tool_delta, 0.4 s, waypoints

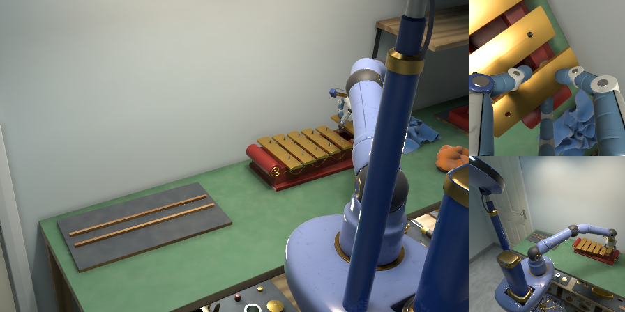R 413 910 1739, -21 90 37, 53 -21 82, 37, tips 0 -29 146, 18 10 145, -26 15 146. Base. Camera 1042, 2 52 85, 100 -4 0

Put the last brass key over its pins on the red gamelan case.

R495499509500500497485t499518493i500501500m519478487 B500500500
